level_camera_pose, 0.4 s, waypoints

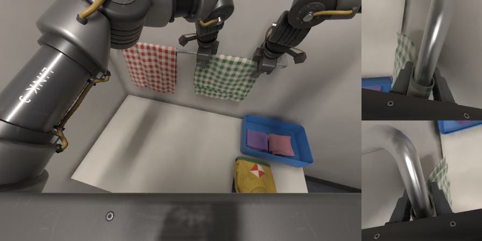R 319 350 491, 12 90 41, -25 43 -87, 33. L 105 346 550, 11 91 41, 24 -42 87, 33. Base. Head 0 56. Camera 758, 0 83 56, 100 0 0
R580587373512590541475543413033 L526587388511591541524458587033 B500500500 E500500

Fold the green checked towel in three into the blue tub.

R580587373512591541475542413033 L526586388511591541525458587033
